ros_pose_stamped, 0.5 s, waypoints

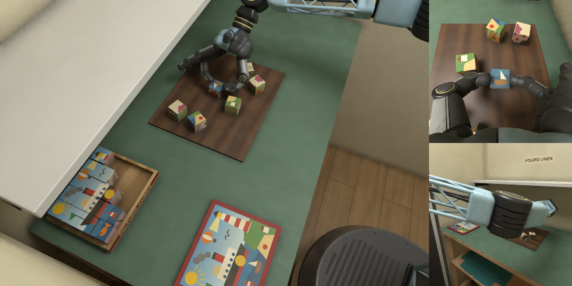R 836 -87 48, -1 71 -71, 100 5 3, 34, tips 0 -30 157, 30 120 161, 0 27 159, -30 120 161. Camera 482 459 738, 29 -45 -84, -83 -56 1
pose: {position: {x: 0.8362, y: -0.0873, z: 0.0479}, orientation: {x: -0.634, y: -0.672, z: -0.274, w: 0.267}}
gripper: {position: 0.0336}
thumb: {thumb_x: 0.0000, thumb_y: -0.0301, thumb_z: 0.1573}
index: {index_x: 0.0303, index_y: 0.1197, index_z: 0.1609}
middle: {middle_x: 0.0000, middle_y: 0.0269, middle_z: 0.1592}
ring: {ring_x: -0.0303, ring_y: 0.1200, ring_z: 0.1610}

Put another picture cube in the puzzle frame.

pose: {position: {x: 0.8364, y: -0.0876, z: 0.0610}, orientation: {x: -0.638, y: -0.668, z: -0.275, w: 0.265}}
gripper: {position: 0.0292}
thumb: {thumb_x: 0.0000, thumb_y: -0.0289, thumb_z: 0.1578}
index: {index_x: 0.0303, index_y: 0.1111, index_z: 0.1673}
middle: {middle_x: 0.0000, middle_y: 0.0243, middle_z: 0.1596}
ring: {ring_x: -0.0303, ring_y: 0.1148, ring_z: 0.1646}
